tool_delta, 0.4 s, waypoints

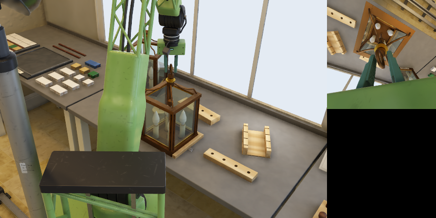R 41 678 1330, 0 100 0, -100 0 1, 29. Base. Camera 1029, 1 54 84, 100 -2 0

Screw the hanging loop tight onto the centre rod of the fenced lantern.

R500500499500500500527 B500500500
